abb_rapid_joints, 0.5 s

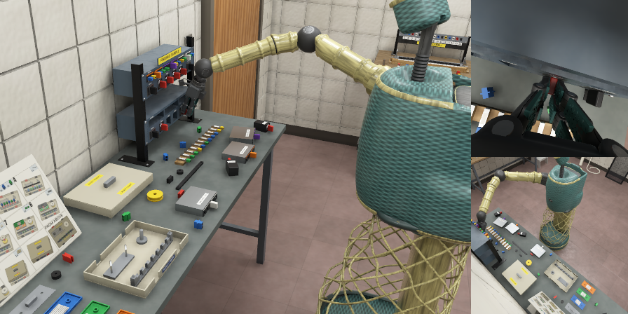R joints 109 30 54 70 -78 -54 36, 1010 -250 996, 36 0 -93, 1 -100 0, 11. Torso joints 670. Base. Camera 82 1638 1851, 30 -83 -46, -93 -36 4
MoveAbsJ [108.6,30.2,53.7,70.3,-77.9,-53.9,36.2], vmax, fine, tool0;
g_MoveTo 10.9;
Set_torso [670.4];
Set_base [0.0,0.0,0.0];

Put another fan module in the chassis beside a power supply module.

MoveAbsJ [107.2,28.6,54.1,66.5,-77.2,-53.4,34.4], vmax, fine, tool0;
g_MoveTo 0.0;
Set_base [-0.1,0.0,0.0];
